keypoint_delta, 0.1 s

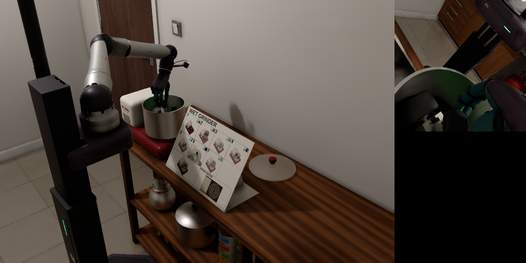R -187 817 1725, -1 100 0, -42 0 -91, 35, tips 15 24 124, 24 74 125, 6 73 125, -10 43 56, -22 42 51. Base. Camera 1054, -1 50 87, 100 3 0

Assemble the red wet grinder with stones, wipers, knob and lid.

R500501500494500487507500514t501506499i500495499m500496499r499500500l500499501 B500500500
